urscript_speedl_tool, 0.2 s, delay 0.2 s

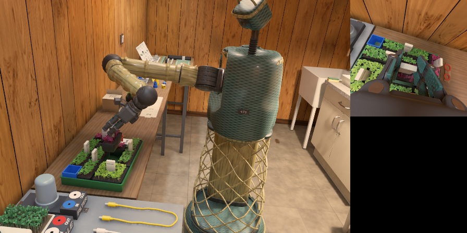R -250 562 1149, -69 72 9, 12 -1 99, 36. Base. Camera 1575, 2 39 92, 100 -6 0

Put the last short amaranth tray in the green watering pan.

speedl(in_tool([-0.014, 0.000, 0.016, 0.00, 0.00, 0.00]), a=5)
rq_move(196)
set_base([0.000, 0.000, 0.00])
